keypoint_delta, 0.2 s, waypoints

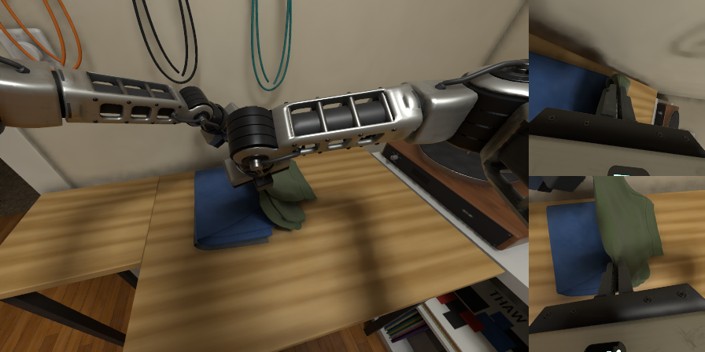R -11 302 339, 2 83 56, 94 -21 27, 7. L -68 304 524, 35 70 62, 78 -59 22, 5. Base. Head -3 41. Camera 1245, 0 66 75, 100 0 0

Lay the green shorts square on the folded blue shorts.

R500500500505499501496501499 L500500500496502499503497501 B500500500 E500500
